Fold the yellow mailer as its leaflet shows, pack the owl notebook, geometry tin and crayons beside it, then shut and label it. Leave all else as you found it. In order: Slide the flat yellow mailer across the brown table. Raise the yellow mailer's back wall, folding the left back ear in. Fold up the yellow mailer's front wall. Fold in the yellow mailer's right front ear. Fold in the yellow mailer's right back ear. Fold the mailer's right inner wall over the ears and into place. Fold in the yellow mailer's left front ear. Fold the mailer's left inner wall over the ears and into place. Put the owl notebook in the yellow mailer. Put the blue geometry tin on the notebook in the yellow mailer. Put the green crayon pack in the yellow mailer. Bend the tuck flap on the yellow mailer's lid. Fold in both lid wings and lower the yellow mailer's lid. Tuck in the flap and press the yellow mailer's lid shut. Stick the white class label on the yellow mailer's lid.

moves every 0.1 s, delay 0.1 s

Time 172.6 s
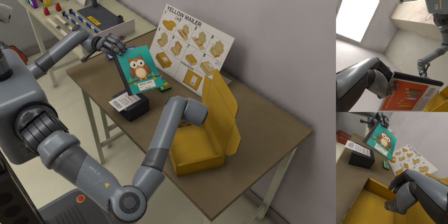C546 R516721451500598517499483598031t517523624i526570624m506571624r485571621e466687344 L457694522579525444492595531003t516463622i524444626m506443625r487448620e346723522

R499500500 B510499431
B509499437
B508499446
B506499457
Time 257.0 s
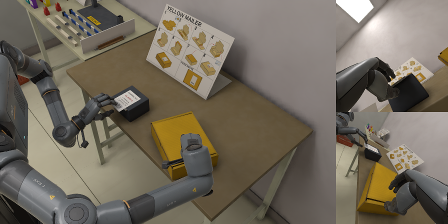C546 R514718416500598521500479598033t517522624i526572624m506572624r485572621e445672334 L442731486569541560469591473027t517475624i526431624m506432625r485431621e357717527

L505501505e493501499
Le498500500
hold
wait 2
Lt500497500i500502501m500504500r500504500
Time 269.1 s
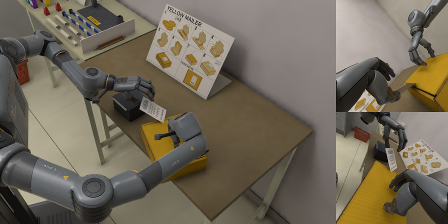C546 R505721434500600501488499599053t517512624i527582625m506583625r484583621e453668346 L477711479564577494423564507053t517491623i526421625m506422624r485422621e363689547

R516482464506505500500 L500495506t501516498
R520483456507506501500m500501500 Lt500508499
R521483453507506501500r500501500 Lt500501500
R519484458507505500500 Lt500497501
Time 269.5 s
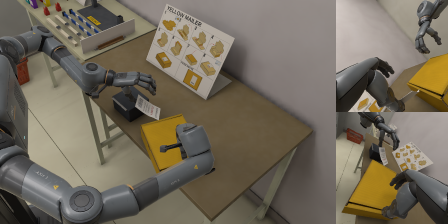C546 R513713417500599512496488599062t517507623i527586625m506586624r484586621e448667336 L477710480564577494424564507076t517506621i527414625m506414624r484414621e363688547

R515487467506504500500 Lt500494501
R510492479503503501500 Lt499493501
R505497491 Lt499493501
R501499499500500500500 Lt499494501
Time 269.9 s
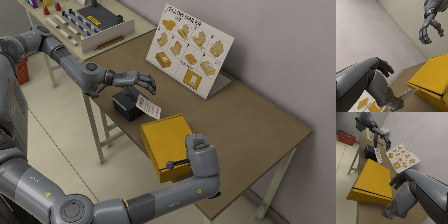C546 R518709407500598517501483598063t517507623i527586625m506586624r484586621e446667333 L477710480564577494424564507068t517498623i527414625m506414624r484414621e363688547

Lt500495501
hold
R500500500 Lt500497500
hold
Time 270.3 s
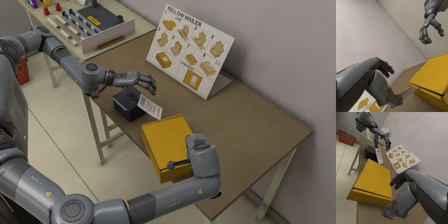C546 R518709407500598517500483598063t517507623i527586625m506586624r484586621e446667333 L477710480564577494424564507063t517494624i527414625m506414624r484414621e362688547

L499500500t500499500
hold
Lt500501500
L500499500
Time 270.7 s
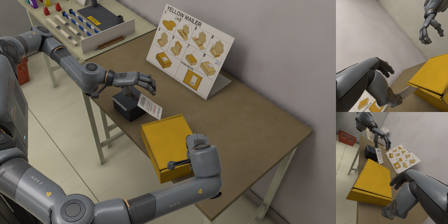C546 R518709407500599517500483599063t517507623i527586625m506586624r484586621e446667333 L476710480564577494424564507062t517493623i527414625m506414624r484414621e362688547

Lt500501500
R497501500500500499500 L500498500t500501500
R484505499500501497500 L498488499t500501500
R469510498501501494500 L497477498500499498500t500501500
R456513497502502491500 L498474497500497494500t500501500
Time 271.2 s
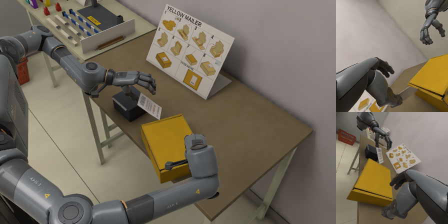C546 R513711407503598517500483598063t517507623i527586625m506586624r484586621e440666326 L476706480564577494424564507063t517494623i527414625m506414624r484414621e363686548

R450515497502502490500 L501477496500495490500
R448516500501501491500 L504483497500493488500e507517492
R449518503501501492500 L506487498500492488500
R452520508501501494500 L507490497500493488500
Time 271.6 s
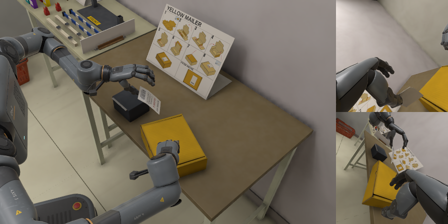C546 R492718406518596519501481598063t517507623i527586625m506586624r484586621e424660312 L478697479575566501434575500064t517494623i527414625m506414624r484414621e365692545

R454522514501500495500 L506491497500493489500
R458524520501500497500 L503495498500496493500
R462525523 L501499500
R468524524
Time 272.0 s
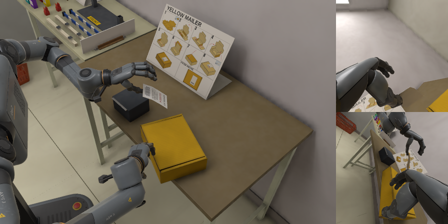C546 R473728413525595520501479598063t517507623i527586625m506586624r484586621e420659310 L480693478583556507444583496064t517494623i527414625m506414624r484414621e368697542

R475523522
R489523518 Lt501501501
R502521513
R509516509
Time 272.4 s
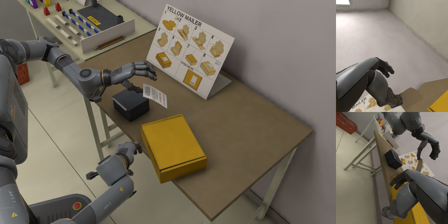C546 R465738422525595520501479598063t517507623i527586625m506586624r484586621e426665314 L480693478583556507444583496065t517495624i527414625m506414624r484414621e368697542

R512510507
R514504506 Lt500499500
R515500506
R516499506 Lt499499499
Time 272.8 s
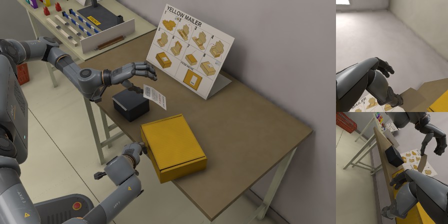C546 R470742425524595520501479598063t517507623i527586625m506586624r484586621e430670317 L480693478583556507444583496065t517495624i527414625m506414624r484414621e368697542

R517500506
R517500505
R516500505
R516499506
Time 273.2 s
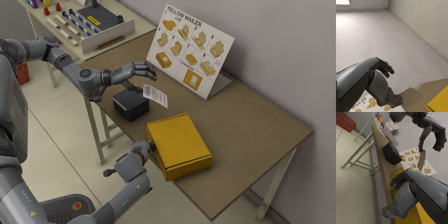C546 R477742427524595520500479598063t517507623i527586625m506586624r484586621e433673320 L480693478583556506444583496064t517494623i527414625m506414624r484414621e368697542

R515499505
R510500503
R503500501
hold
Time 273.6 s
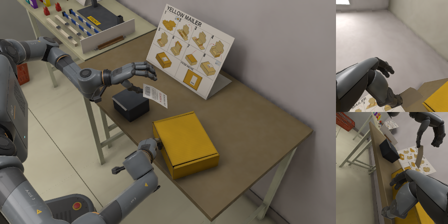C546 R482742429524595520500479598063t517507623i527586625m506586624r484586621e435675322 L480693478583556506444583496064t517494623i527414625m506414624r484414621e368697542

hold
hold
R493497494t500504500i500498500m500497500r500497500
R487493488t500510500i499492500m500492500r501492500
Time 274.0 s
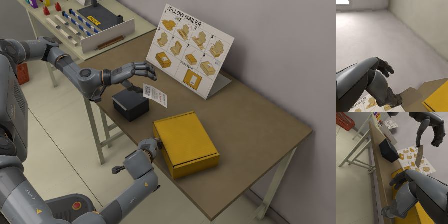C546 R481741428524595520501479598062t517508623i527586625m506586624r484586621e434674321 L480694478583556506444583496064t517494623i527414625m506414624r484414621e368697542

R490491487500500501500t500513500i499489500m500488500r501488500
R499489487500500502500t500511500i499489500m500489500r501489500 Lt501500500
R511483485500500504500t500503500i500499500m500499500r500495500
R521477481500501506500t501511498i500494499m500497499r500497500 L503501498500499500500
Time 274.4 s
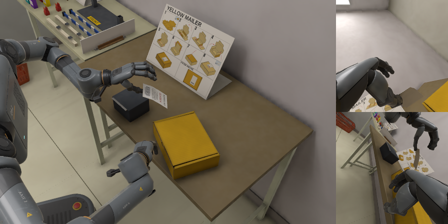C546 R480736422521596520501479598038t517520623i526575625m506574625r485574621e430670317 L480693478583556506444583496064t517494623i527414625m506414624r484414621e368697542

R529472479500501507500t500501500i500497500m500498500 L513503488500496500500
R534470478500500507500t500504500i500495500m500497500 L524505476500494500500e539519475
R541473483501500507500t501512497i499490498m500494499 L533507467500492500500e550520464
R546479489501499506500t500501500i500498500m500499500 L538509463500490500500t499500500e552519455
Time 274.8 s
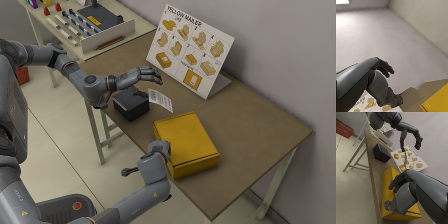C546 R495723413512597520504479598027t517526623i526569624m506571624r485572621e432668318 L489696469582556513445583491064t517494623i527414625m506414624r484414621e382704532

R548485497500499505500t499496501i500503500 L538510460500490500500e549514449
R549490503499499505500 L535511460500491500500e543508448
R550493507500498504500 L532513459500492500500e537504448
R549495508500498503500t500498500 L530516460499493500500e531500448
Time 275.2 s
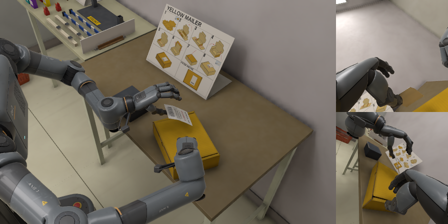C546 R514719413504598521503479598031t517523623i526571624m506571624r485572621e441671328 L503700454580556524447583484064t517494623i527414625m506414624r484414621e398708514

R542496507500499502500 L525515465499494500500e523497454
R532497505499500501500 L518512472500496500500e516496463
R517498502499500500500 L509507485500498500500e508498480
Lt500500501
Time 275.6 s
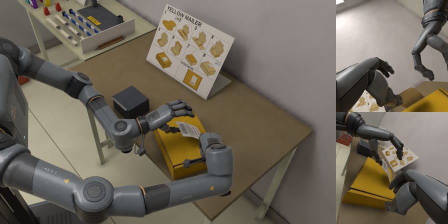C546 R531717416500598521501479598033t517522623i526572624m506571624r485572621e454672351 L513706439577556531448583480064t517494623i527414625m506414624r484414621e409707492

hold
L499499500
hold
hold
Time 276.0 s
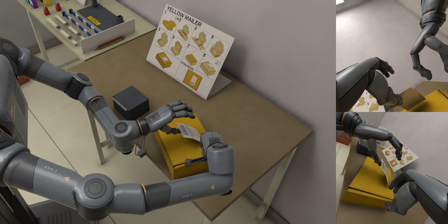C546 R531717416500598521501479598033t517522623i526572624m506571624r485572621e454672350 L513706439577556530448583480064t516495624i527414625m506414624r484414621e409707493

Lt501499499
hold
hold
hold
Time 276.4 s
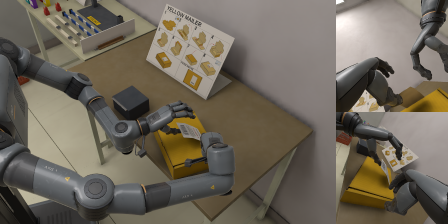C546 R531717416500598521501479598033t517522623i526572624m506571624r485572621e454672350 L513706439577556530448583480063t517493623i527414625m506414624r484414621e409707493

Lt500501500
hold
hold
hold
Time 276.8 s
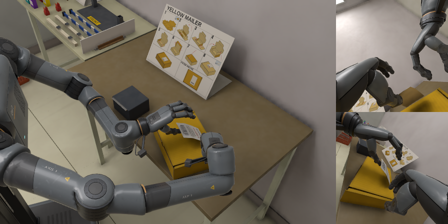C546 R531717416500598521501479598033t517522623i526572624m506571624r485572621e454672350 L513706439577556530448583480064t517494623i527414625m506414624r484414621e409707493

Lt499501500
L500501500
L499505500500499500500
L498509500
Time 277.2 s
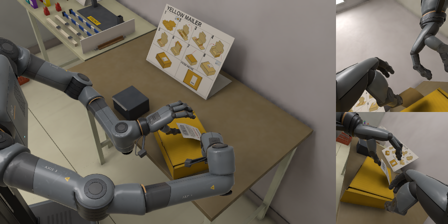C546 R531717416500598521501479598033t517522623i526572624m506571624r485572621e454672350 L513707439577556531448583479064t516495623i527414625m506414624r484414621e409708492

L497511500500499500500
L497512500
L496511499
L496510498500500501500t500499500
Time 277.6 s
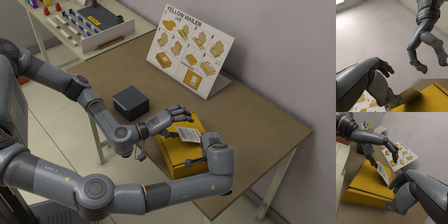C546 R531717416500598521501479598033t517522623i526572624m506571624r485572621e454672350 L512711439577556531448583479064t516495623i527414625m506414624r484414621e408709492

L496510499499500502500
L496509499498500503500
L497508499498500505500
L499507500498500507500t501500500
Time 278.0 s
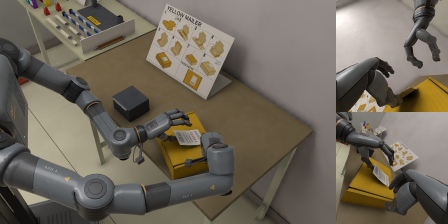C546 R531717416500598521501479598033t517522623i526572624m506571624r485572621e454672350 L510716439574560530444580477064t516494623i527414625m506414624r484414621e406711491

L501507501497500508500
L502506501496500509500
L502505501496500509500
L502504501496500509500e502498498
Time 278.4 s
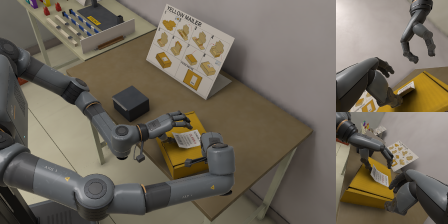C546 R531717416500598521501479598033t517522623i526572624m506571624r485572621e454672350 L510719439566570527435572474064t517494623i527414625m506414624r484414621e406712490

L502503501496500509500
L502502501496500509500
L502502501496500509500
L503502501496500509500
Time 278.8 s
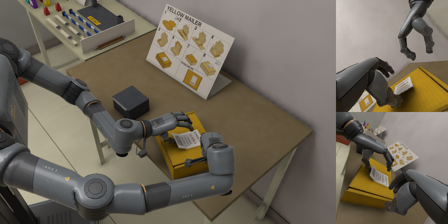C546 R531717416500598521501479598033t517522623i526572624m506571624r485572621e454672350 L511721439556580523426560470064t517494623i527414625m506414624r484414621e407711489

L503501501496500510500t499500500
L503501501496499509500
L502501501497499508500e506494498
L502501501497500507500
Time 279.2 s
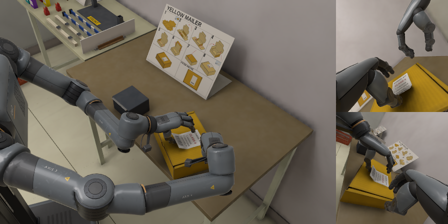C546 R531717416500598521501479598033t517522623i526572624m506571624r485572621e454672350 L512722439542589518418546466064t516494623i527414625m506414624r484414621e409709486

hold
L500500501500500501500
hold
L500499500t500500501
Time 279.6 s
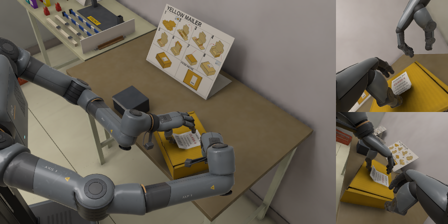C546 R531717416500598521501479598033t517522623i526572624m506571624r485572621e454672350 L512722440539591516416543465064t517494623i527414625m506414624r484414621e409709486

hold
L498500498
L496500497
L496500496
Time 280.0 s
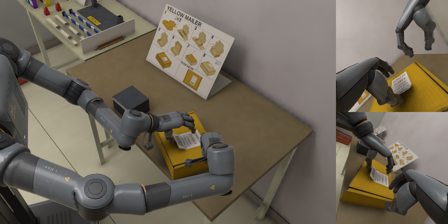C546 R531717416500598521501479598033t517522623i526572624m506571624r485572621e454672350 L511722439539590517416543465064t517494624i527414625m506414624r484414621e409709486

L496499496t500500499
L497499497
Lt501501499
hold
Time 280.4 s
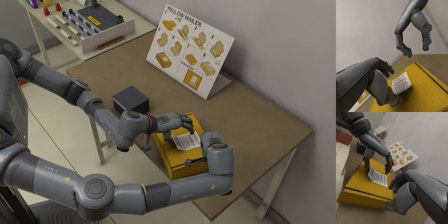C546 R531717416500598521501479598033t517522623i526572624m506571624r485572621e454672350 L510722438539590517416543466063t517493624i527414625m506414624r484414621e409709485

hold
R496506506499499500500t500502500i500498500m500498500r500497500 L500501501497500505500t500499500e504496501
R493512512498497500500t500508500i499493500m500492500r501491500 L501503501495500510500e508491502
R492515515497496500500t500512500i499489500m500489500r501488500 L503503501495500511500e511487502
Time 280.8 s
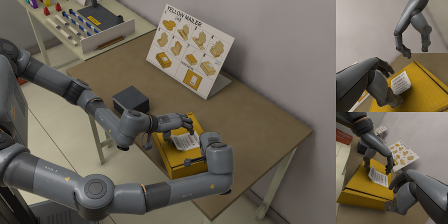C546 R529720418500598519499481598028t517524623i526570624m506569624r485569621e454673351 L510723438533594513413535464063t517494623i527414625m506414624r484414621e411707486

R492514514497497500500t500511500i499489500m500489500r501492500 L503503502495500511500e511485503
R493513512498497500500t501503500i500499500m500499500r500496500 L502503502495500512500e511485502
R493512511499498500500t501511497i500494498m500497499r500497500 L502503501495500512500
R495510509499499500500t500502500i500497500m500498500 L502503501495500511500e509488499
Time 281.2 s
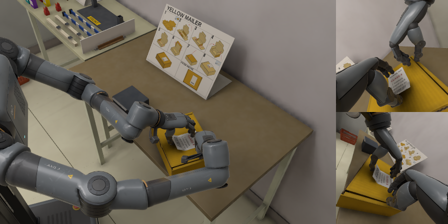C546 R526726424499599516495484599010t517535623i525561624m506561624r486560621e454675354 L511725438515599506409516462063t517493623i527414625m506414624r484414621e415702486

R497509506t500506498i500495499m500497499 L502503500495500511500e510484501
R499509504t500496502i500502501m500499501 L502504501496500511500
R500509501t500501500i500499500m500499500 L501505501496500510500
R500509498t501509497i500495498m500497499 L500505500496500508500
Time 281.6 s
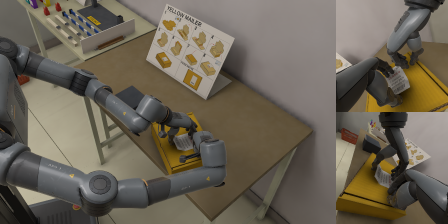C546 R525729426499599516495484599004t517538623i525559624m506558625r486559621e454677355 L511727438499600499408499462063t517493623i527414625m506414624r484414621e418696485

R500512497t501516494i499489497m500495498 L499504500497500506500
R501511498t499495502i500501501m500501501 L499504500498500505500
Rt499489504 L500505500499500504500
R500509502t499486505i500503501 L500505501499500504500
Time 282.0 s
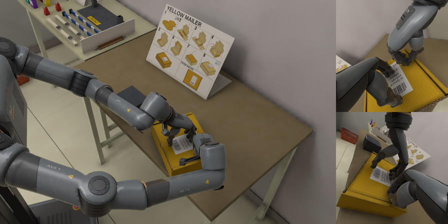C546 R525730425500599516495484599000t517545621i524556624m506556624r486559621e454677355 L510728438491600496408491462063t517493623i527414625m506414624r484414621e419696483

Rt499485504 L500506501498500504500
Rt499485504 Li500501500
R501511498t499485504 L501507501i500502500
R501511498t499484504 Li500503500
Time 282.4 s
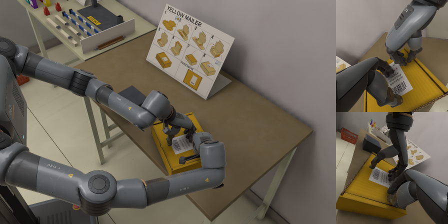C546 R525729426500599516495484599001t517541622i525558625m506558625r486559621e454677356 L509728438489599494408488462064t517493623i527412625m506414624r484414621e419695483

Rt499483503
Rt499483503 L501505501i500503500
Rt499482503 L502499502i500504500
Rt499482503 L504492502
Rt498481503 L507489502i500501500
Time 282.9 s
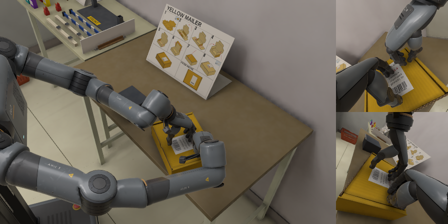C546 R525729426500599516495484599003t518539623i525558625m506558625r486559621e454677356 L510726439488599495408487462062t517493623i527416624m506414624r484414621e420694483

Rt498481503 L510494502i500499500
Rt498481503 L513499503i500498500
Rt498480503 L514502504
R501512495 L511506502
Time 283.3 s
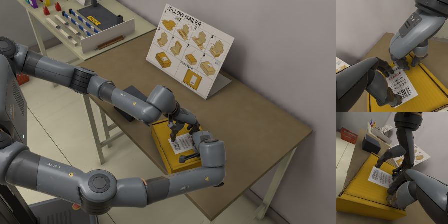C546 R525729426500599516495484599004t517538623i525558625m506558625r486559621e454677356 L514725440487599495409486462063t517493623i527414625m506414624r484414621e422690481

R501512496 L506509500
Rt498479504 L502513500
L501512500
Rt497479504 L501500499
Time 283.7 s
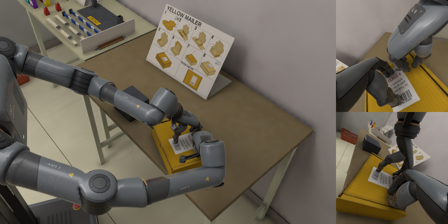C546 R525729426500599516495484599004t517537623i525558625m506558625r486559621e454677356 L515728440488599495408487462062t517493623i527414624m506414624r484414621e421691480

Rt498478503 L500492499
L497489497
Rt497478502 L490493495e499503509
L477497490e497505520
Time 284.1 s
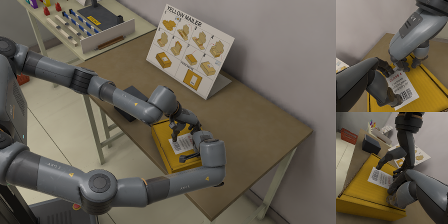C546 R525729426500599516495484599005t518537624i525558625m506558625r486559621e454677356 L512724439488599494408487462063t517493623i527414624m506414624r484414621e421691482

R501513494 L466500486e495505526
Rt497477503 L466502487e496503523
L473504490e498500517
L485508493e499499511
